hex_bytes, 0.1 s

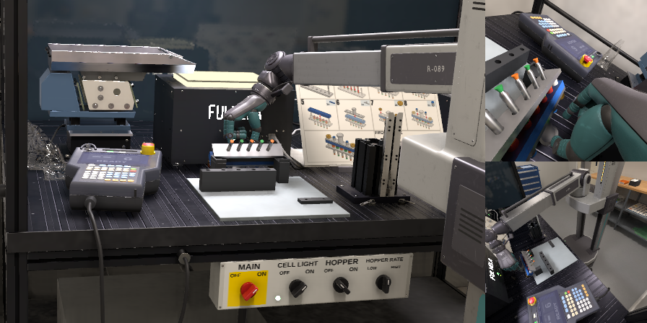R 21 439 1958, 4 99 -16, -96 -1 -28, 14, tips 15 24 122, 15 70 123, 6 36 87, -9 31 78, -18 32 70. Base. Camera 509, 1 23 97, 100 -6 0

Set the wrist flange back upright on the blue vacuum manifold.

80580181B7FF81C800D99800800800800800800800800800800800800800800800800800800
